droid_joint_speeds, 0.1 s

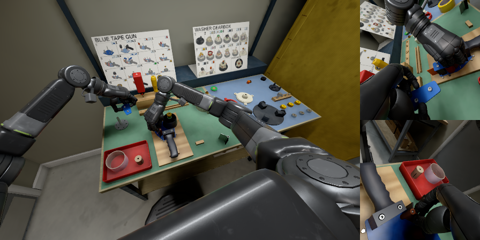R joints 58 25 -57 82 92 -89 -69, 438 -61 70, 0 0 -100, -46 89 0, 0, tips 15 42 124, 23 53 125, 6 54 125, -10 40 61, -21 40 55. L joints 73 26 -64 76 91 -72 -35, 537 48 156, 0 0 -100, -19 98 0, 18, tips 16 -24 107, 17 -68 108, 6 -45 65, -10 -42 58, -22 -41 53. Torso joints 351. Base. Head -22 51. Camera 68 -29 577, 58 -24 -78, -38 -93 0

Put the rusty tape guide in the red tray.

[0.12, 0.02, 0.08, 0.11, 0.09, -0.14, 0.16, 1.00, 0.000, 0.000, 0.000, 0.000, 0.000, 0.000, 0.000, 0.000, 0.000, 0.000, 0.001, -0.011, -0.005, -0.002, -0.014, 0.00, 0.00, 0.00, 0.00, 0.00, 0.00, 0.00, 0.86, 0.000, 0.000, 0.000, 0.000, 0.000, 0.000, 0.000, 0.000, 0.000, 0.000, 0.000, 0.000, 0.000, 0.000, 0.000, 0.000, 0.000, 0.000, 0.00, 0.00, 0.00]
